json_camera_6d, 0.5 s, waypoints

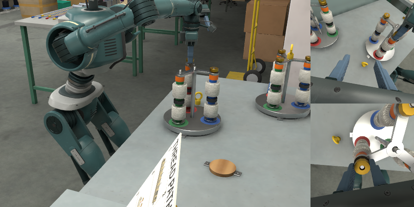R 145 -187 1467, 0 91 41, -5 41 -91, 32. L 221 -351 1644, 24 90 -36, -95 13 -30, 55. Base. Camera 698, 0 -91 -41
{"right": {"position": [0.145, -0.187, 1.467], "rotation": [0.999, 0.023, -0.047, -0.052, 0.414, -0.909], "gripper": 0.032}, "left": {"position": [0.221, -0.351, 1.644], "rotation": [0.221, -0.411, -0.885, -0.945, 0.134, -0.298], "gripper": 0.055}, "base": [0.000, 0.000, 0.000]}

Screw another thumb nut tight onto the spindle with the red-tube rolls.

{"right": {"position": [0.146, -0.186, 1.468], "rotation": [0.459, 0.365, -0.810, -0.888, 0.188, -0.419], "gripper": 0.000}, "left": {"position": [0.222, -0.351, 1.645], "rotation": [0.221, -0.411, -0.885, -0.945, 0.133, -0.298], "gripper": 0.055}, "base": [0.000, 0.000, 0.000]}
